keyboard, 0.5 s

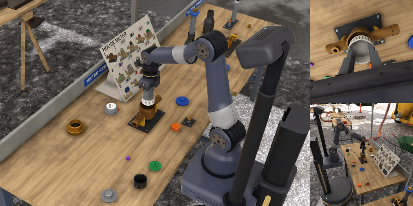R 41 1173 1443, 0 100 1, 49 -1 87, 32. Base. Camera 1314, 4 64 76, 100 -6 0

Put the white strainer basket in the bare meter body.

> a2 f34 s2 k1 z2
